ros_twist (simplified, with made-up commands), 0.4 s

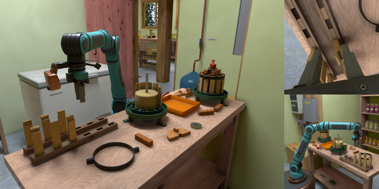R 875 -33 212, 0 1 -100, 76 65 0, 34. Base. Camera 1661 273 500, -95 -5 -32, -6 100 0

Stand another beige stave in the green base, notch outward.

twist: {linear: {x: 0.058, y: -0.059, z: -0.134}, angular: {x: 0.00, y: -0.01, z: 0.25}}
gripper: {position: 0.034}
cmd_vel: {linear: {x: 0.000, y: 0.000}, angular: {z: 0.000}}
